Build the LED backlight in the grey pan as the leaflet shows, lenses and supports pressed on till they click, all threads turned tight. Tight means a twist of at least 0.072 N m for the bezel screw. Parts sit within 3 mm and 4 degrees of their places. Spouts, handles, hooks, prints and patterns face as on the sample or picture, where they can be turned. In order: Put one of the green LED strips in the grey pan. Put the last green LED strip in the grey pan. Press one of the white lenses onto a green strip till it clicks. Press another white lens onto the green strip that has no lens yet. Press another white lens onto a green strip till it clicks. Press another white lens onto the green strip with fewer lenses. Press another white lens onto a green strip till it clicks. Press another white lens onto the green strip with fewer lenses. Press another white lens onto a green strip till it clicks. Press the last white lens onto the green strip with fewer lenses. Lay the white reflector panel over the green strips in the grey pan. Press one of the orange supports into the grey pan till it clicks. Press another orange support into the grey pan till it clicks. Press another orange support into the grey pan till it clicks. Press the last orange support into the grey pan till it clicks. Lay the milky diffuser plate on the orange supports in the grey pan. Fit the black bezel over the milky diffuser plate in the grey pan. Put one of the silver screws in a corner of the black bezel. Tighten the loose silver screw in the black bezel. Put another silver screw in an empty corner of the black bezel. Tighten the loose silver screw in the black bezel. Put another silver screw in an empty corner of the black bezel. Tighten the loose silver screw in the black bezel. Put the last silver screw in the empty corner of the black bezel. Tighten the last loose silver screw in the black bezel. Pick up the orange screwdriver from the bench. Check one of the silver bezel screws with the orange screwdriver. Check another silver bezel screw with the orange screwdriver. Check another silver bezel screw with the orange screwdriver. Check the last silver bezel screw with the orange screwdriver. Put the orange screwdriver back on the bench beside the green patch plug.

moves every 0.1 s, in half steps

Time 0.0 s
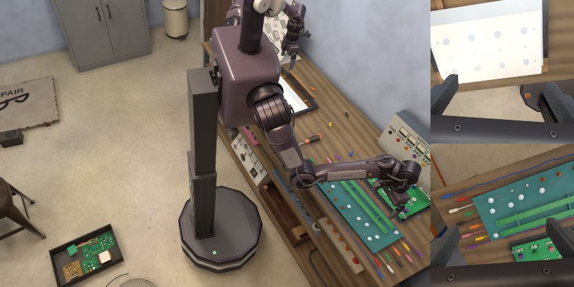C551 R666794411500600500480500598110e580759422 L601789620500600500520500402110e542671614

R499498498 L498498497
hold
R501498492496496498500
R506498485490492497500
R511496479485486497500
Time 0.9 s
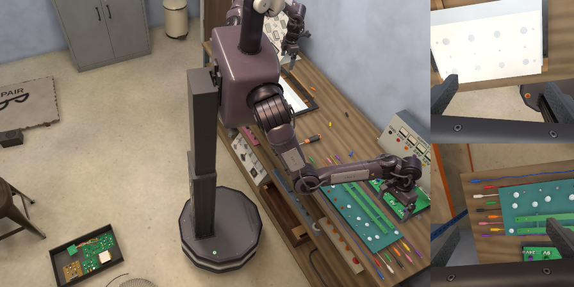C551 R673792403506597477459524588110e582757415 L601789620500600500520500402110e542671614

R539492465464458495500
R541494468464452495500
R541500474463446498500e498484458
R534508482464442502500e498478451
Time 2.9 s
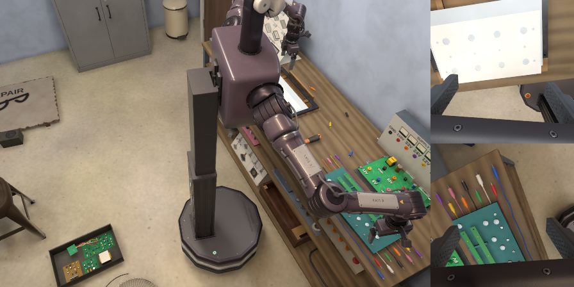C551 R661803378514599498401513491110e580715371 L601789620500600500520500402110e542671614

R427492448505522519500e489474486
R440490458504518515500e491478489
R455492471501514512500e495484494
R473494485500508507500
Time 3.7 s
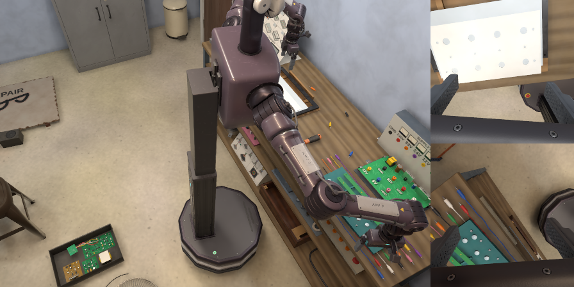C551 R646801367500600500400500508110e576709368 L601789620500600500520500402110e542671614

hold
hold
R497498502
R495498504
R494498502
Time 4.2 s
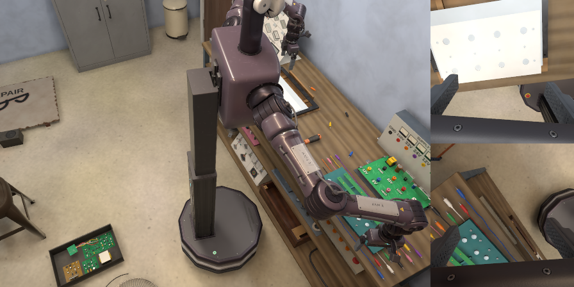C551 R646801368500600500400500508110e576709368 L601789620500600500520500402110e542671614

hold
hold
hold
B500500506
B500500517
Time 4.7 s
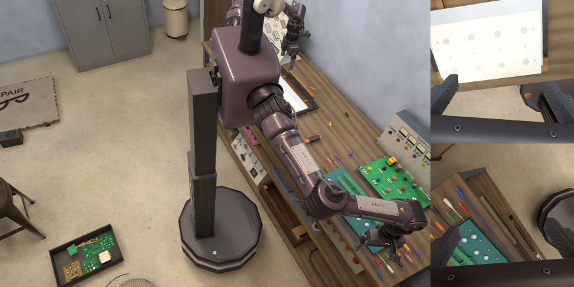C551 R646801368500600500400500507110e577709368 L600789620500600500521500402110e541671614

B500500532
B500500545
B500500556
B500501563
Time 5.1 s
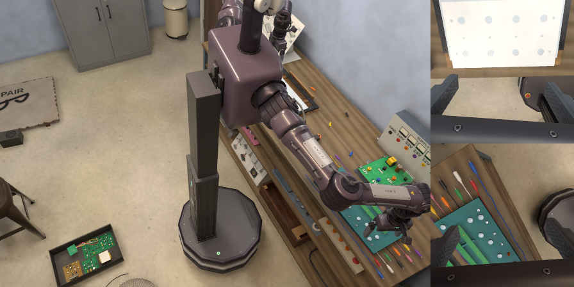C551 R661801386500600500400500494110e591709377 L582789630500600500533500406110e525671616

B500501569
B501500572
B501500571
B500500567
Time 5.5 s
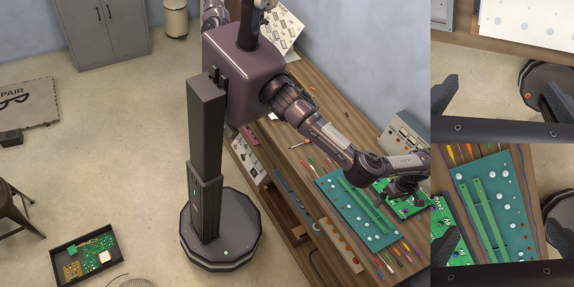C551 R677801415500600500403500475110e613709396 L554789640500600500551500414110e497671615

B500500561
B500500552
B500501541
B500501527
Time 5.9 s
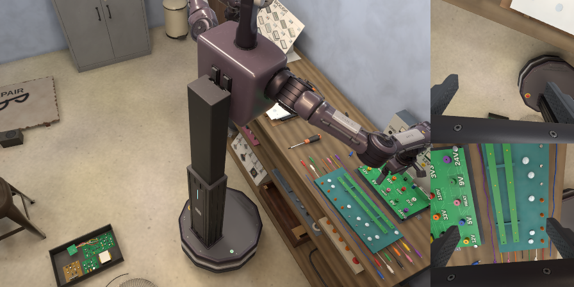C551 R687801447500600500409500457110e627709413 L524789644500600500566500425110e476672610

B500500513
hold
hold
hold
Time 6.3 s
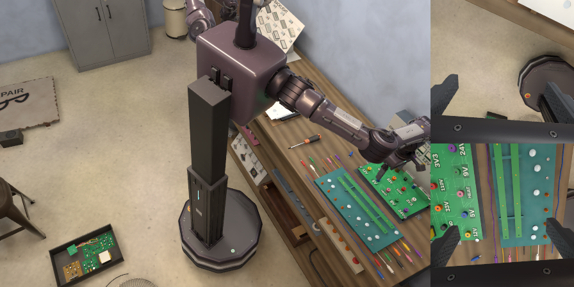C551 R688801451500600500410500455110e628709415 L520789645500600500568500426110e473671609

hold
hold
hold
R497502500 L497504500
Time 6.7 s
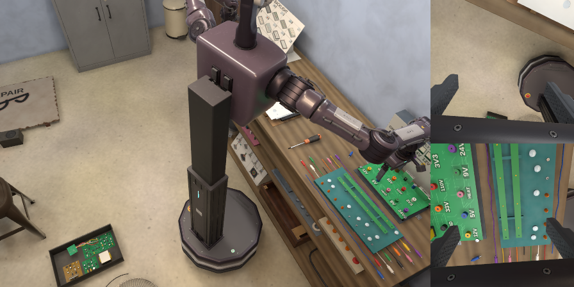C551 R688801451500600500410500455110e628709415 L520789645500600500568500426110e473671609

R497512500e502518506 L499512498e507514502
R497524500e504530505 L499522498e506526501
R497534500e502540503 L496534498e506538501
R499540498e501546504 L497542500e507544502
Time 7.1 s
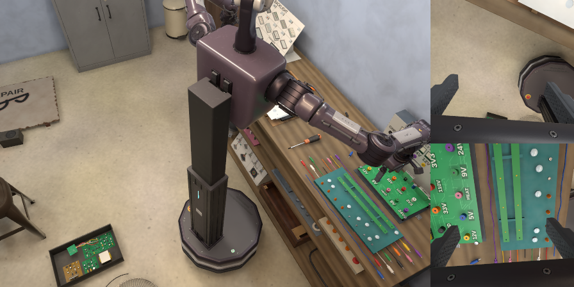C551 R688806451500600500410500455110e628714415 L520794644500600500568500426110e473677609

R496550498e503550508 L497552500e509548506
R497546500e503546508 L497548500e508544504
R497540500e502544506 L497540500e507540502
R497534500e502540503 L499534498e506536501
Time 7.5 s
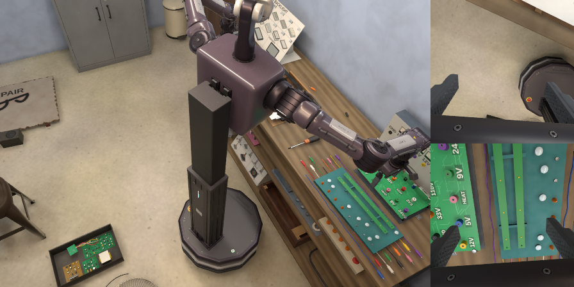C551 R688817451500600500410500455110e628723416 L520805645500600500568500426110e474686610

R496540498e504544505 L496538498e506540501
R497540500e502548506 L496542498e506544501
R497540500e502548506 L499542498e507544502
R497540500e502544506 L500540500e507542502
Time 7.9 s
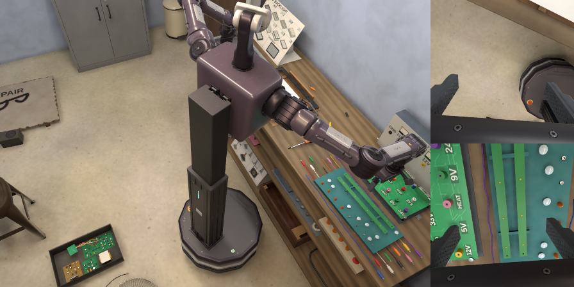C551 R688826451500600500410500455110e628733416 L520814644500600500568500426110e474696610

R497536500e502542503 L498536501e506538501
R497538500e502544503 L497538500e504540502
R498538497e502544506 L496538498e504540502
R497534500e502540506 L496534498e506536501
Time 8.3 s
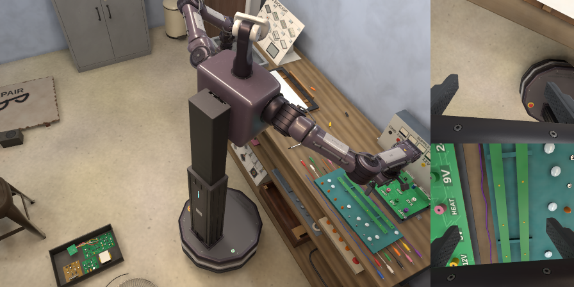C551 R688835451500600500410500455110e628742416 L520823644500600500568500426110e474704610

R497532500e504540505 L497534500e506538501
R497536500e502542503 L499538498e506542501
R497536500e502544503 L499536498e503542500
R499530498e502542503 L497530500e502538499
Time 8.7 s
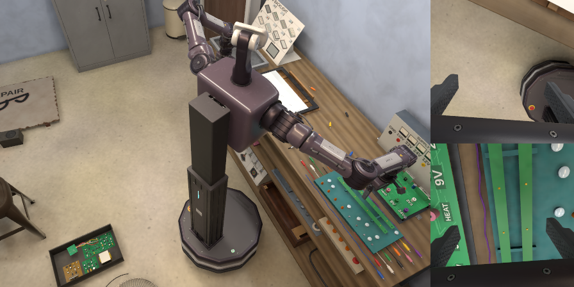C551 R688843451500600500410500455110e628750416 L520831644500600500568500426110e474713609

R498520497e502530503 L497520500e503526500
Re504514505
hold
hold
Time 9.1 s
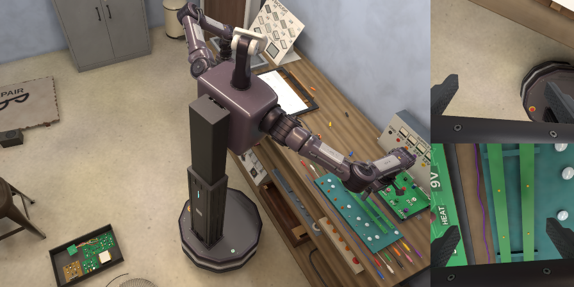C551 R688845451500600500410500455110e628753415 L520834644500600500568500426110e473716609

hold
hold
R498510501500500500460
R500520503500500500460
R500524503500498500460
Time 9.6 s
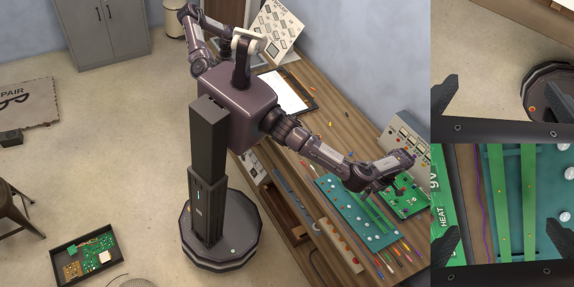C551 R688848451499600500410499455110e629755416 L520834644500600500568500426110e473716609

R498520501
R500512500
R498504501500500497460
R497498500500500497460
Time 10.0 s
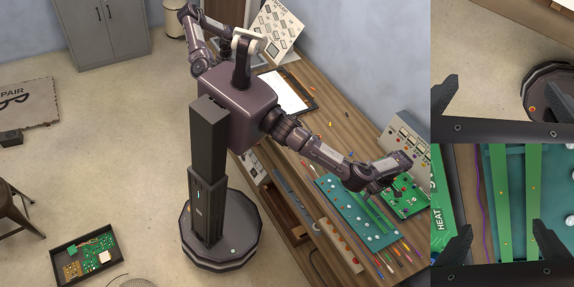C551 R689851452500600500411500455069e629756417 L520834645500600500568500426110e473716609

R498496497500500500465
hold
hold
hold
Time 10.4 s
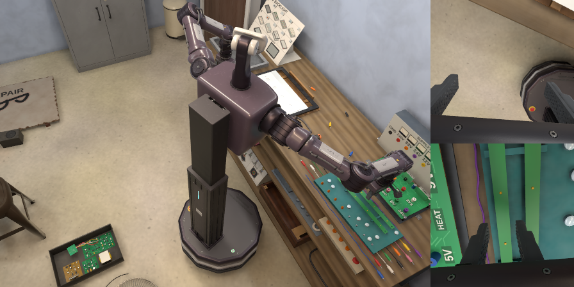C551 R689851451500600500411500455034e629756417 L520834644500600500568500426110e473716609

R497512502
R495524504
R494530502
R496528501
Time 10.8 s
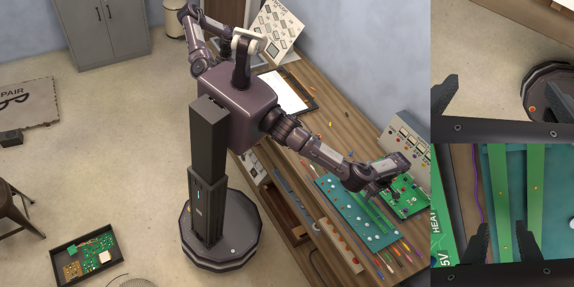C551 R688855452500600500411500455034e629758418 L520834645500600500568500426110e473716609

R494526499
R496520498
R499510498
hold
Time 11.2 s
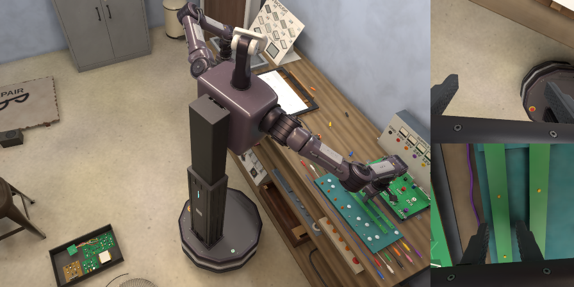C551 R688860452500600500411500455034e629760420 L520834644500600500568500426110e473716609

hold
R497498500500500500476
hold
hold
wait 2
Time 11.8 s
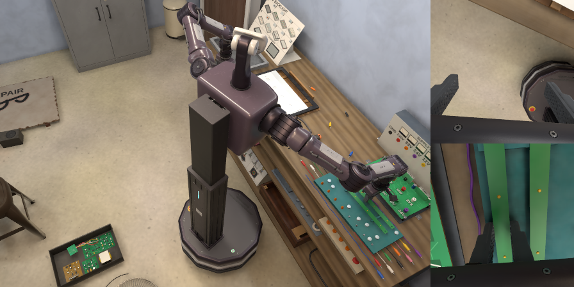C551 R688860452500600500411500455019e629760420 L520834644500600500568500426110e473716609

hold
R499494498
R499480498
R497464500502502499500
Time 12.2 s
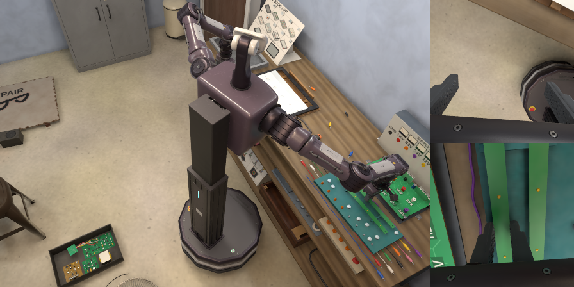C551 R688857452500600500411500455019e629759419 L520834645500600500568500426110e473716609

R486458498502506499500
R474460495500512500500
R465472494500520500500
R460490493500528500500
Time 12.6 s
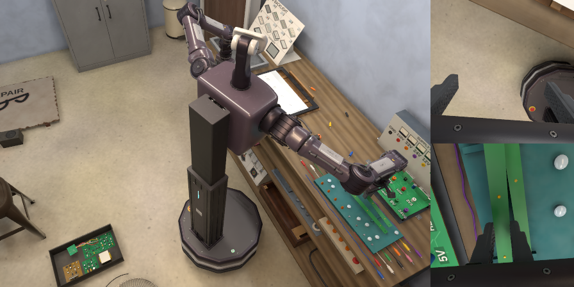C551 R683850451500600500406500466019e627753413 L520834644500600500568500426110e473716609

R458498492500532500500
R457498493500532500500
R454498492500530500500
R455498494501528502500
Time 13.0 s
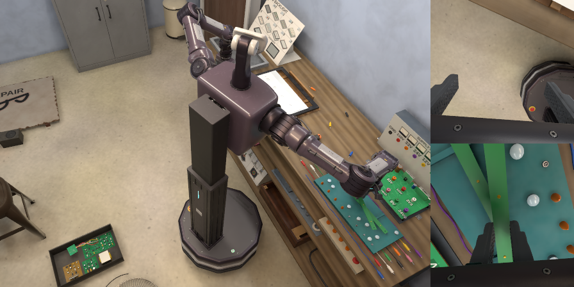C551 R673851450500600500401500489019e624747408 L520834644500600500568500426110e473716609

R465498494501522502500
R476500495500516500500
R488500497
hold
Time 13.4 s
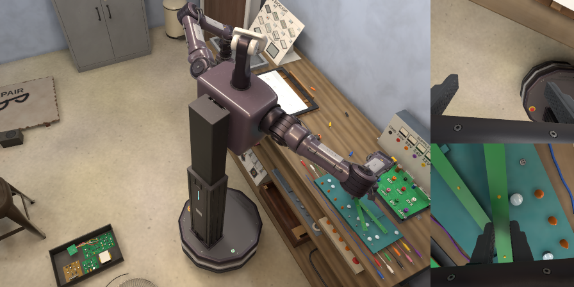C551 R669851449500600500400500499019e622744406 L520834645500600500568500426110e473716609

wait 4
R499498498
hold
hold
hold
B503504507
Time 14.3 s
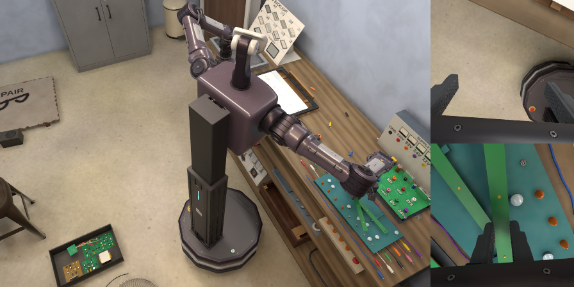C551 R669851449500600500400500499019e622744406 L520834645500600500568500426110e473716609

B507510518
B512517532
B516524544
B520531554
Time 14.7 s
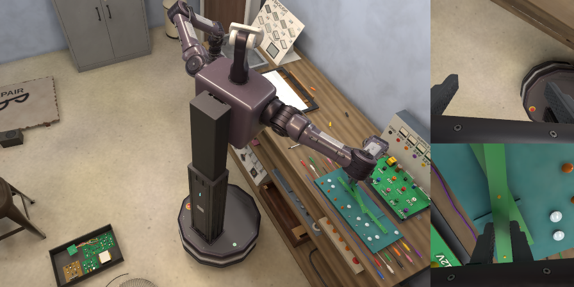C551 R671851476500600500401500488019e628744424 L501834654500600500575500434110e462717613

R497496502 B523536562
B525539568
B525541572
B525542574
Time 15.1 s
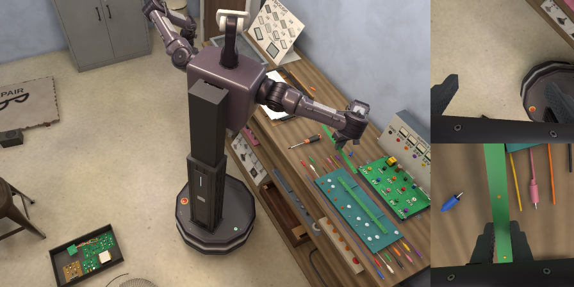C551 R665851530500600500406500467019e634744467 L461834667500600500588500452110e432716619

B525541574
B525539570
B523536564
B520532557
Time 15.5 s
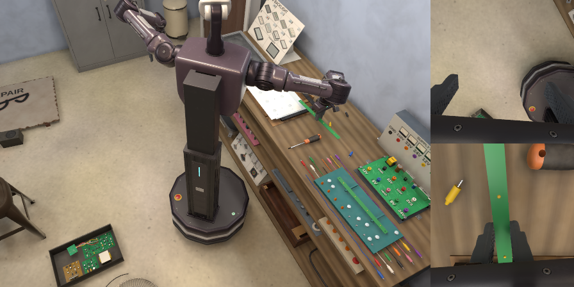C551 R648851579500600500415500448019e631744513 L420834672500600500596500471110e401716617

B517526547
B513520536
B509513524
B504505511
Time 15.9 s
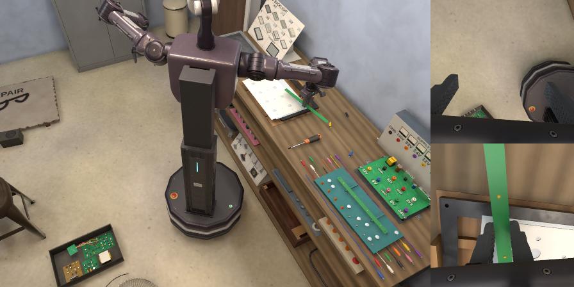C551 R636850601500600500420500440019e625743537 L400834670500600500598499481110e384716613

L505496496 B504501507
B510503515
B518506529
B526510541
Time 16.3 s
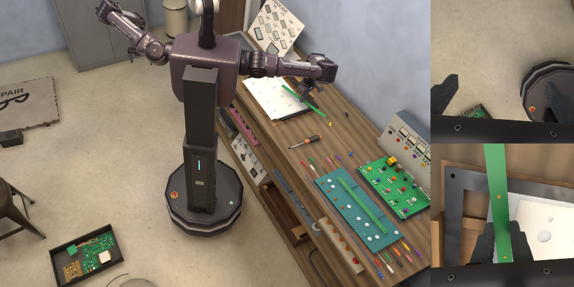C551 R633851614500600501424500435019e624744548 L394833669500600500599500487110e381716613

B533513552
B539516561
B542517568
B544518572
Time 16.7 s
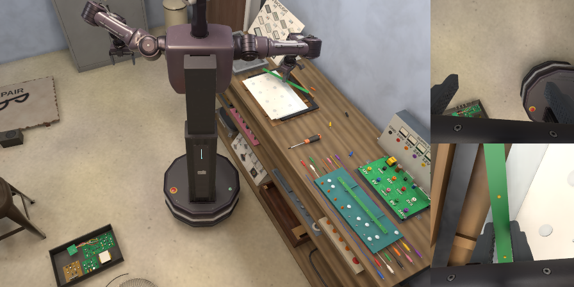C551 R611851660500600500438500422019e617744589 L365834667500600500600500506110e365717609

B545519574
B546519574
B544518571
B541517566
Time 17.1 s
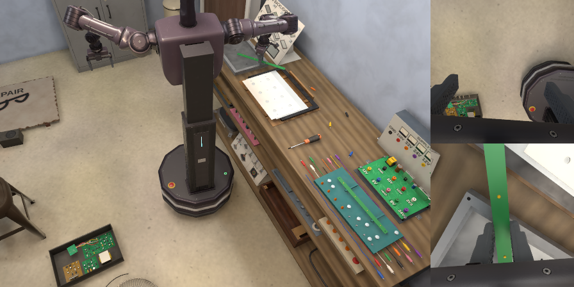C551 R576851704500600500457500410019e597744637 L335834657500600500596500528110e348717600

B536515559
B531512550
B524509540
B517506527
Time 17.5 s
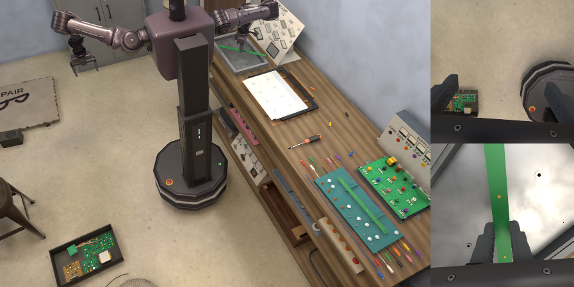C551 R549850728500600500470500405019e578743667 L317834646500600500591500542110e337716590

B509503514
hold
hold
hold
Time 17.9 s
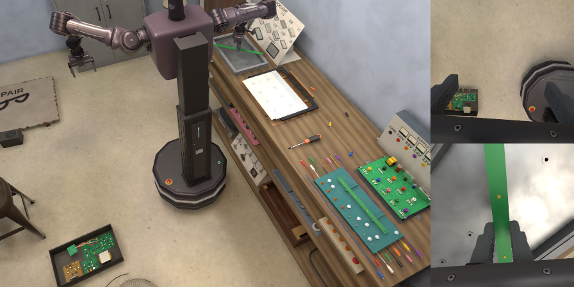C551 R547850729500600500472500404019e574743671 L316834645500600500590500543110e336716589

hold
hold
R504498505500506500500
R512496509500512500500
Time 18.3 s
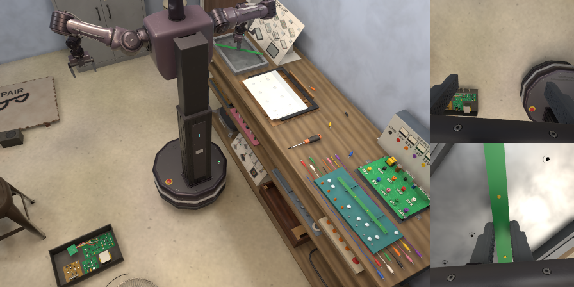C551 R547851730500600500469500405019e574744672 L316834645500600500590500543110e336717590

R513496510500522500500
R513498510500530500500
R514498512500534500500
R514498515500536500500
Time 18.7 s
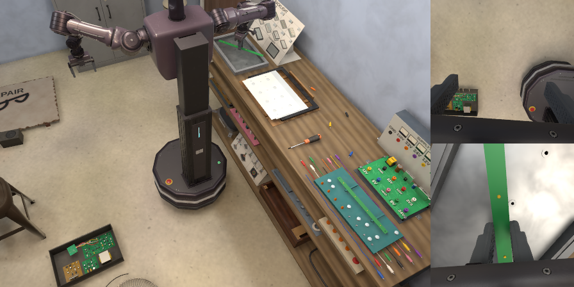C551 R550850733500600500448500415019e574745672 L316834645500600500590500543110e336716590

R513498517502536499500
R516498518502536499500
R517498515500536500500
R514500515500534500500
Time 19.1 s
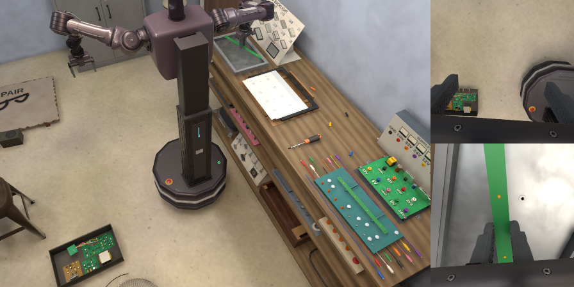C551 R554850737500600500426500432019e573748674 L316834645500600500590500543110e336716590

R513500513500534500500
R513500513500536500500
R511502511500534500500
R513506510502530499500
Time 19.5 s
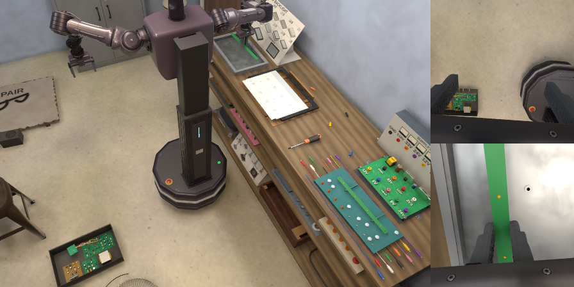C551 R556851741500600500411500454019e571751675 L316834645500600500590500543110e336716590

R512518509502518499500
R509528508500506500500
R505520504
hold
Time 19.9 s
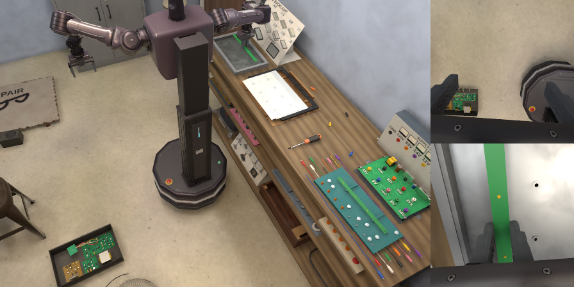C551 R558856742500600500409500459019e569754677 L316834645500600500590500543110e336717590

R500498497
hold
R500500497
R502510496
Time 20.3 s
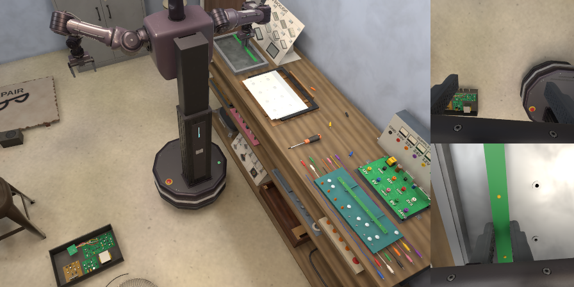C551 R558856742500600500409500459019e569755677 L316834645500600500590500543110e336716590

R505520494497502500500
R505522494
R502518496
R500514497
